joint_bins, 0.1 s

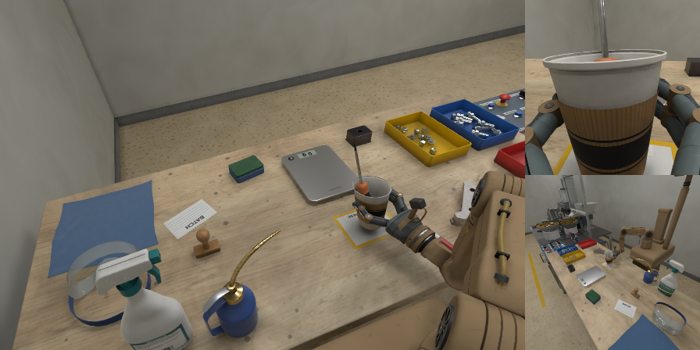R joints 52 80 103 77 117 -132, 435 -149 89, 98 21 7, 21 -98 0, 64, tips 0 -43 122, 10 37 123, -10 35 123. Torso joints 537. Camera 11 242 642, 72 -22 -66, -34 -94 -7

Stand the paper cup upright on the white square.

126 131 124 130 127 130 119 128 128 128 128 128 128 128 128 128 128
